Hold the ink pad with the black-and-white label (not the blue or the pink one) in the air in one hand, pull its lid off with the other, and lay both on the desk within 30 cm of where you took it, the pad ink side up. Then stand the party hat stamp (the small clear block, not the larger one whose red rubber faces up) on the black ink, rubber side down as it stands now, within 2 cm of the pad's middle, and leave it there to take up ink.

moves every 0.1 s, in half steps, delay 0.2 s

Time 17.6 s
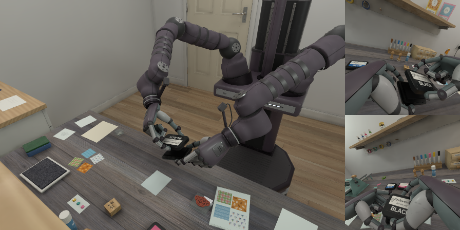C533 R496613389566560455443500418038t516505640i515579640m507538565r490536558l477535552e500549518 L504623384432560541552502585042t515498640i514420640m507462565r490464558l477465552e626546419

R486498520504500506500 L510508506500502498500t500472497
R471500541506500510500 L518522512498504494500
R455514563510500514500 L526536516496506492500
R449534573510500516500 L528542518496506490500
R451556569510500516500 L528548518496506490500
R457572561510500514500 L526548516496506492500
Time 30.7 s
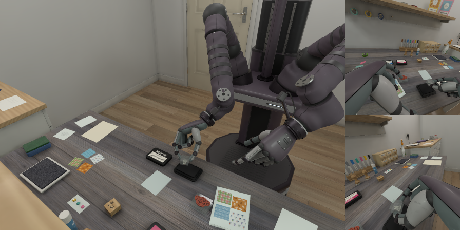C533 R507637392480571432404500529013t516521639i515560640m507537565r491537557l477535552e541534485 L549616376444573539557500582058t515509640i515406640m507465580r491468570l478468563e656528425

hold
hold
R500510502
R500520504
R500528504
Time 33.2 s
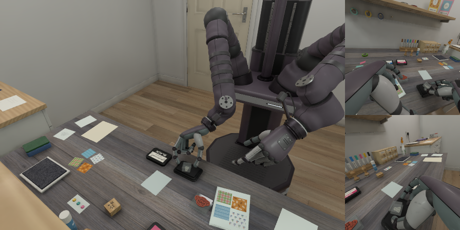C533 R508640394480571432404500528030t515510639i515575640m507535579r491532569l478532562e542535484 L549616376444573540557500582058t515509640i515406640m507465580r491468570l478468563e656529425

R543412555
R549412557
R549414557
R547420555
R541428549
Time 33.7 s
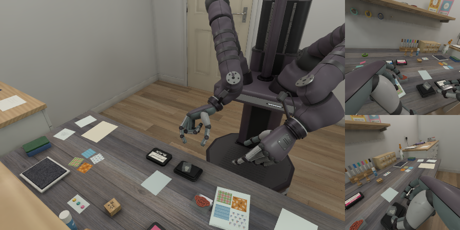C533 R517620406480571432404500528030t515510639i515575640m507535580r491532570l478532562e544520497 L549616376444573540557500582058t515509640i515406640m507465580r491468570l478468563e656529425

R535440541
R527454532
R518468524
hold
hold
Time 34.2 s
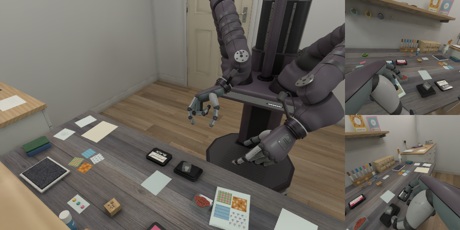C533 R523609413480571432404500529030t515510639i515575640m507535580r491532570l478532562e547512508 L549616376444573540557500582058t515509640i515406640m507465580r491468570l478468563e656529425

hold
hold
hold
hold
hold
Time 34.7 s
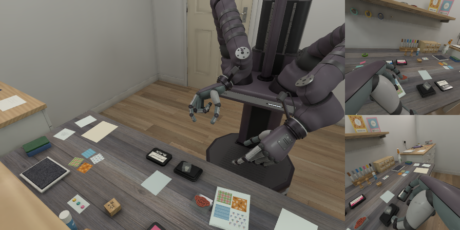C533 R524609413480571432404500528030t515510639i515575640m507535580r491532570l478532562e547511509 L549616377444573539557500582058t515509640i515406640m507465580r491468570l478468563e656529425

hold
hold
hold
hold
hold
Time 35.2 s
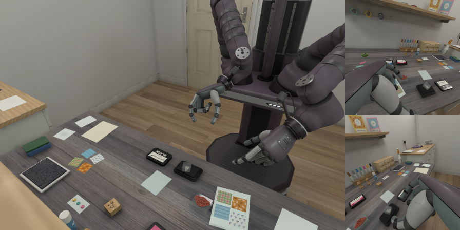C533 R524609413480571432404500528030t515510639i515575640m507535580r491532570l478532562e547511509 L549616377444573539557500582058t515509640i515406640m507465580r491468570l478468563e656529425

done
